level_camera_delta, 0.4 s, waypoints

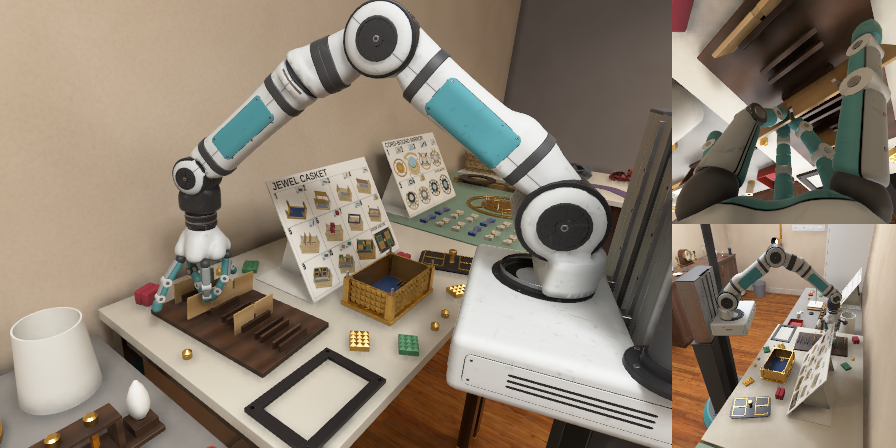R -247 450 765, 0 100 0, 82 0 -57, 2, tips 0 -8 146, 100 -32 140, 6 7 148, -6 8 147, -93 -30 143. Base. Camera 518, 2 35 94, 100 -5 0

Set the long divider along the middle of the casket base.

R549431495500535500498t500510495i500500500m493491493r507492494l504502501 B500500500
